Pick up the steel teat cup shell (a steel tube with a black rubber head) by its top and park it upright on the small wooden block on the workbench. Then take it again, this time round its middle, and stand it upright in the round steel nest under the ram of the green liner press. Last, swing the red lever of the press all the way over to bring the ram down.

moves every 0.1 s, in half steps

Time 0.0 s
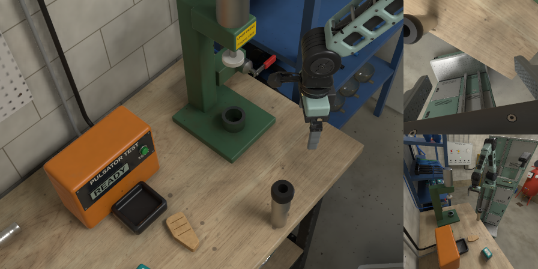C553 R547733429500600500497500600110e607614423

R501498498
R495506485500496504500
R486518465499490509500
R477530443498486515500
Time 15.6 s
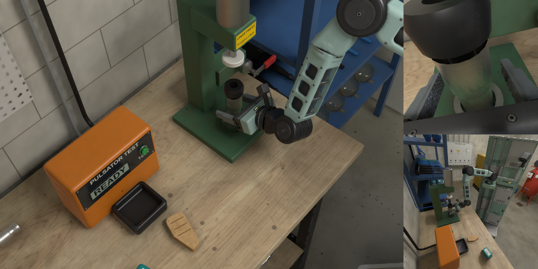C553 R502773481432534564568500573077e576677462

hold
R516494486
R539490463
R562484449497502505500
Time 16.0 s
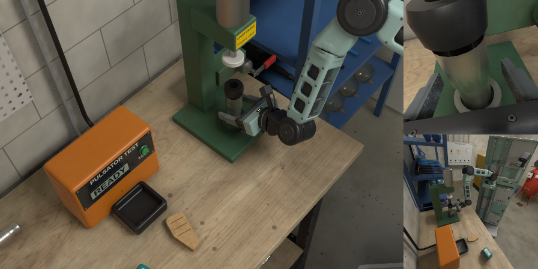C553 R505772479432534564568500573077e576675461

R574482449491504511500
R568482474487506518500
R552486504481508526500
R537490528477510530500e543512553
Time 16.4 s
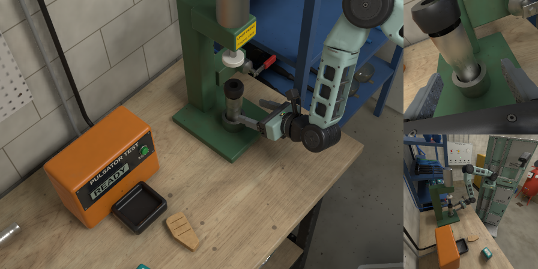C553 R518769473430532564570515570077e579673465

R531490538475510532500
R527490540477508530500
R526492537477508530500
R528492539477510530500
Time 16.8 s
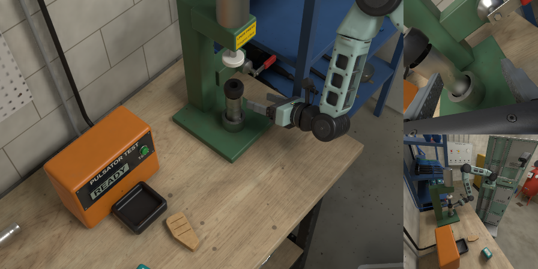C553 R524768481428528563568542560077e589676475

R528492539475510532500
R527490540475508532500
R527490540478508531500
R527492540478510531500
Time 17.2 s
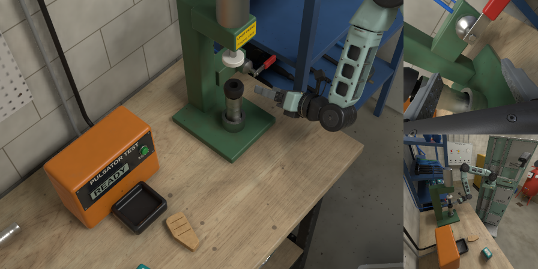C553 R529767490426523564560565546077e599679484

R528492539477510530500e558522539
R528490539475510532500
R528490539475508532500
R525492539477508530500
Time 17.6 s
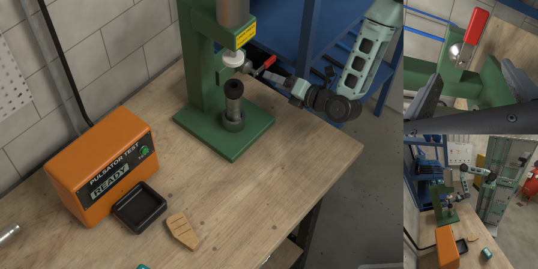C553 R534765498426518565546584529077e611683491

R527492540477508530500
R522492540475510532500
R514494542475510532500
R496498545475508529500
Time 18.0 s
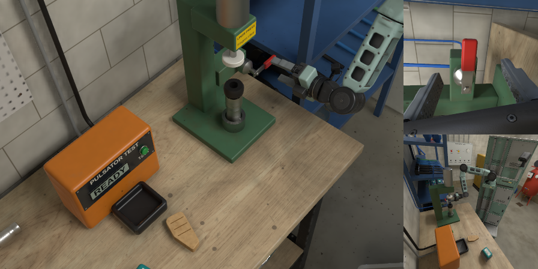C553 R538764507427514567528596510077e622687496

R478500550476506527500
R467502545478504524500
R465504537482502517500
R476502523488502511500
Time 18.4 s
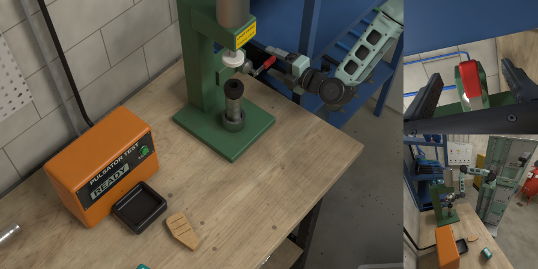C553 R532765517428512568511599494077e625692497

R489498510
hold
hold
R501498498500500500460
R501498498500500500460
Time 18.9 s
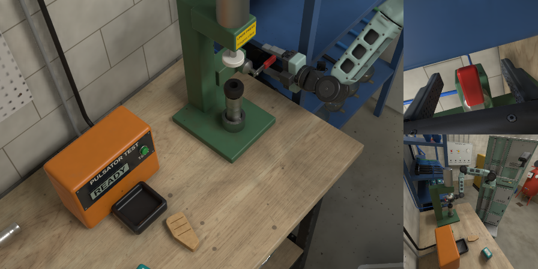C553 R530766519428512568509599491077e625693497

R502498497500500500460
hold
R503498499500500500460
R503498499500500500463
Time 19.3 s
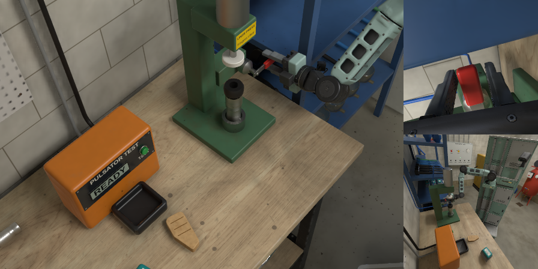C553 R530766519428513568509599491037e625693497

hold
hold
R501496498
hold
R501498498501500498500
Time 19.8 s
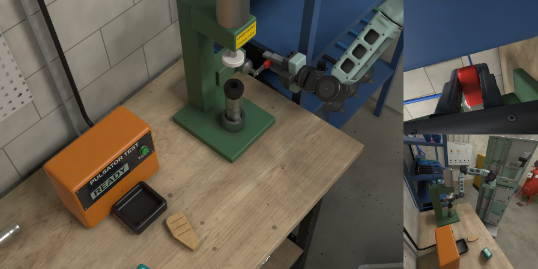C553 R531765519428512568509599492022e625693497

R499492497508498491500
R499486497518496483500
R498478496526494474500
R496474495531492470500
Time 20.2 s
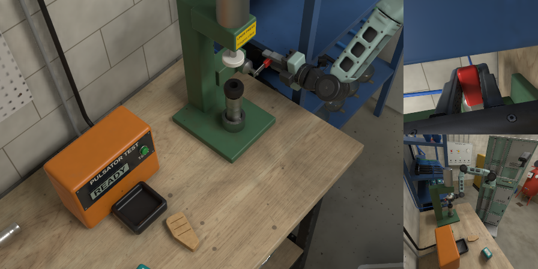C553 R530763518428512569519598502022e623690496

R494474494533492469500
R495474492533492469500
R494474491533492469500
R492474490535490467500
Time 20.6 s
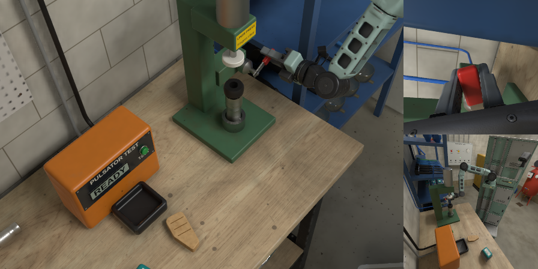C553 R529758517429512569538590524022e617681493

R491476488533492466500e469462478
R490478486532492468500
R488480485532492468500
R488480485533490466500
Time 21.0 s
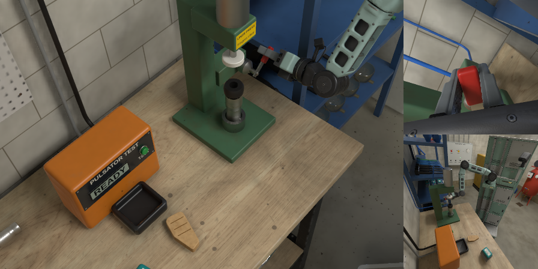C553 R528754516428512569553573543022e611674489

R487482483533492466500
R487484483532492468500
R486486482532492468500
R486488482532492468500
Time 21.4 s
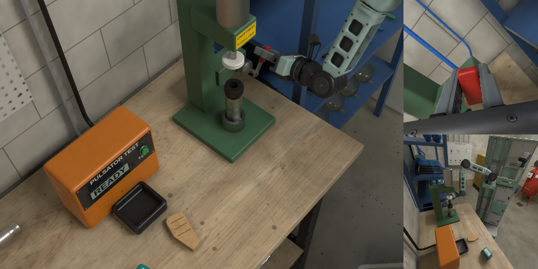C553 R525751513428511569563551558022e604668483

R485488479533492466500
R485490479533492466500
R483492478532492468500
R483494478532494468500
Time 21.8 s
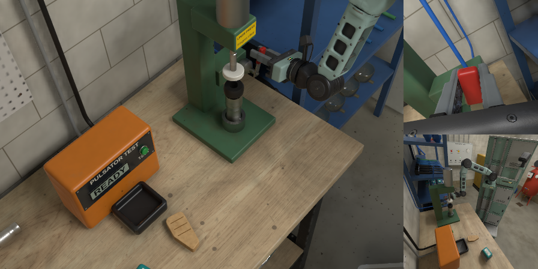C553 R522749510428511568569523569022e596664477

R483496478530494467500
R483498478530494467500
R484500481528492470500e475494475
R487502483522492476500e481496481
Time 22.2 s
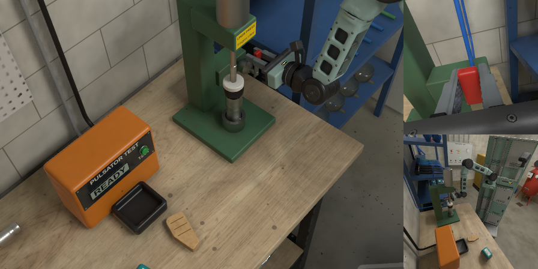C553 R519749507428511569569497572022e590662471

R490502486517494480500
R489502484516496482500
hold
hold
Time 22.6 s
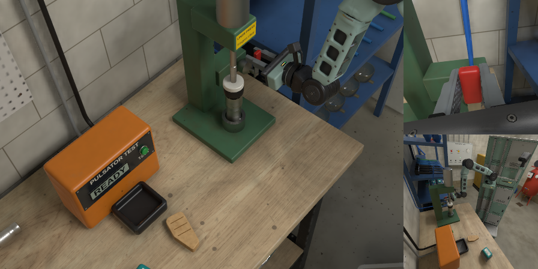C553 R519749507428512569568489573024e588662469

hold
R488500485506496494540
R488500485506496494540
R488500485504496493540
R490500486504498493540
R503498499505500496520
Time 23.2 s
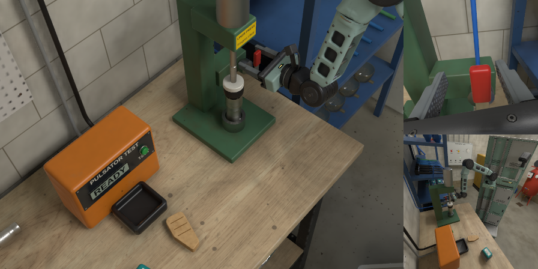C553 R517749505428512568566487573064e587661468

R504498498
hold
hold
R517498487
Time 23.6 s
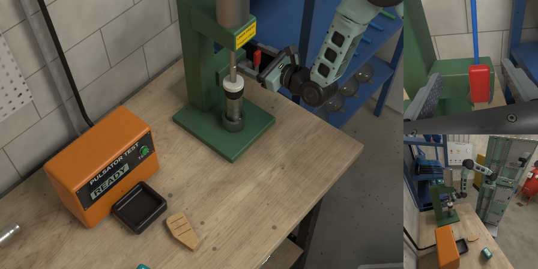C553 R518750505428512568566485573077e587662468

R542498470
R565496453
R575496443
R570496445
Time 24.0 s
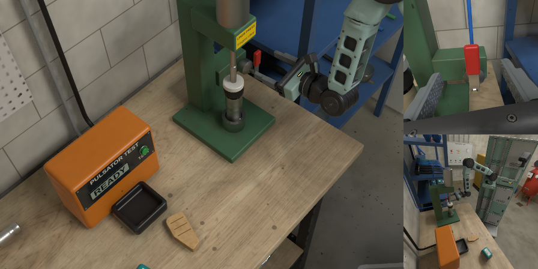C553 R531750495427512568566485574077e588659467

R559498450e506500506
R541498464
R521498482
R506496494
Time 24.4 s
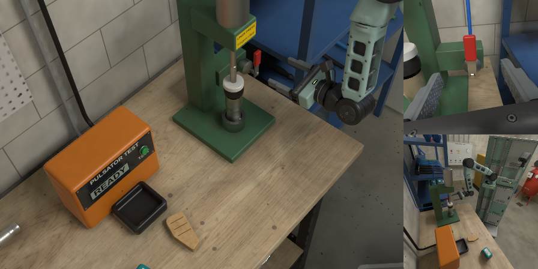C553 R537750490427512568566485573077e589660468

hold
hold
hold
hold
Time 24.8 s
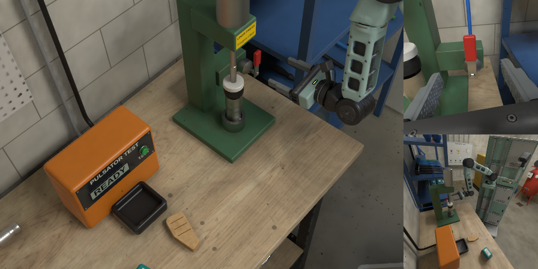C553 R537750490427512568566485573077e589660468

hold
hold
hold
hold
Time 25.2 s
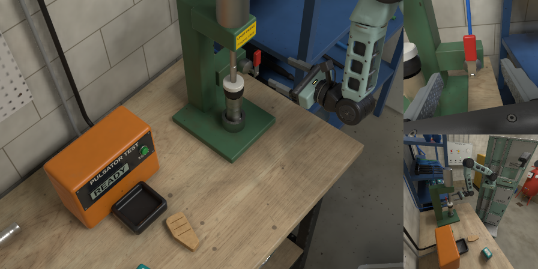C553 R537750490427512568566485573077e589660468

done
